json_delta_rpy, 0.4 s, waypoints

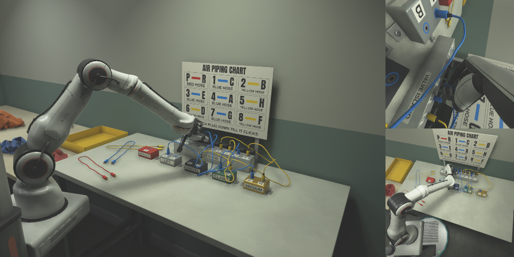R 702 -463 104, 61 -63 -48, 70 71 -4, 0, tips 27 51 155, 26 79 157, 10 64 89, -15 62 79, -31 59 72. Base. Camera -664 -718 596, 93 22 -30, 24 -97 1

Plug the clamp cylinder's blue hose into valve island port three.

{"arm": {"position": {"x": 0.0, "y": 0.0, "z": -12.0}, "thumb": {"thumb_x": 0.9, "thumb_y": 7.3, "thumb_z": -3.0}, "index": {"index_x": 0.9, "index_y": -6.6, "index_z": -3.3}, "middle": {"middle_x": 0.0, "middle_y": 0.0, "middle_z": -0.7}, "ring": {"ring_x": 0.3, "ring_y": 0.0, "ring_z": 0.0}, "little": {"little_x": 0.9, "little_y": -0.4, "little_z": 0.5}}, "base": {"forward": 0.7, "left": 0.5, "turn_left": 0.0}}
